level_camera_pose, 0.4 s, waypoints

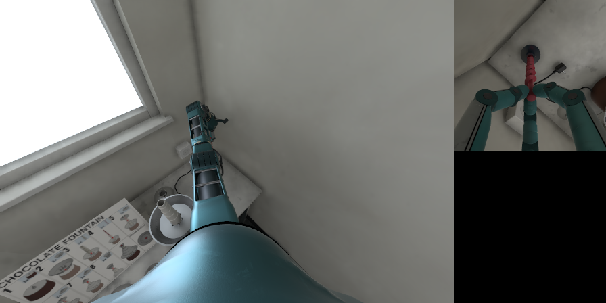R -98 614 591, 0 100 0, -46 0 -89, 6, tips 0 -11 151, 11 7 152, -9 5 152. Base. Head 0 51. Camera 899, 0 78 63, 100 0 0
R476654398500600500454500411006t500500500i500500500m500500500 B500500500 E500500

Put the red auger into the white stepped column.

R477614389500600500454500411010t500519488i476486482m525486481
